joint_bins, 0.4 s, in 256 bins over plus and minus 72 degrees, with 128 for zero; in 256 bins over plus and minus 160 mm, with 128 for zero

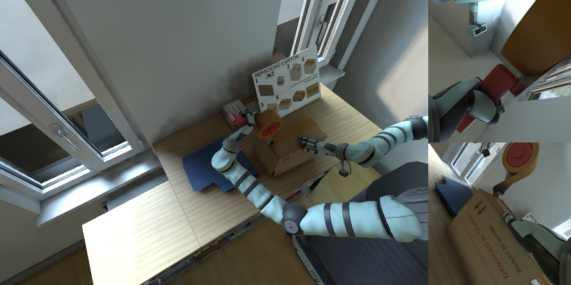R joints 50 0 -73 96 28 -104 105, 363 169 163, 25 10 -96, 91 33 26, 25, tips 46 87 62, 23 120 82, 4 130 85. L joints 26 43 10 62 -35 93 -8, 521 423 435, 82 -35 44, 57 52 -64, 0, tips 15 -46 86, 17 -28 66, 5 -26 66. Torso joints 352. Base. Camera 94 692 983, 53 -18 -83, -42 -90 -7

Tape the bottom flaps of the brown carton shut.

128 128 128 128 128 128 128 31 128 128 128 128 128 127 127 126 129 131 127 127 107 125 146 120 1 128 128 128 128 128 128 128 128 128 128 128 128 128
